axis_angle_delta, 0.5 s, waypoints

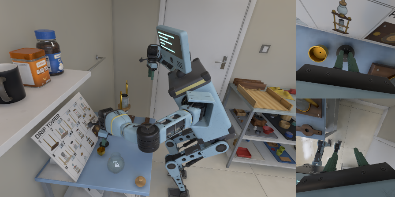R 361 -199 280, -1 0 -100, 41 -91 0, 51. L 585 309 25, 12 0 -99, 1 -100 1, 14. Base. Camera 302 1025 754, 5 -88 -48, -99 -9 7

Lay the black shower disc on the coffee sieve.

right position: 0.0 0.0 0.0; rotation: -0.52 0.36 -0.78 0.1
left position: -9.9 -3.7 16.5; rotation: 0.91 0.41 0.02 0.5; gripper: 0.0
base: 0.0 0.0 0.0
